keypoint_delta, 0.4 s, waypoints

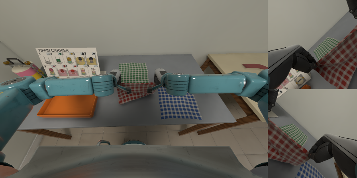R 129 405 329, 0 98 21, -1 -21 98, 0, tips 13 43 122, 17 54 124, 4 53 123. L -90 411 329, -1 98 21, 0 21 -98, 0, tips 15 -46 122, 20 -54 125, 5 -51 123. Base. Head 0 55. Camera 611, 0 82 57, 100 0 0

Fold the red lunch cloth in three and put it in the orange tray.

R498485505500499512501497511t505524488i502484492m501494497 L498482506500498510500497510t504477488i500521490m500505498 B500500500 E500500
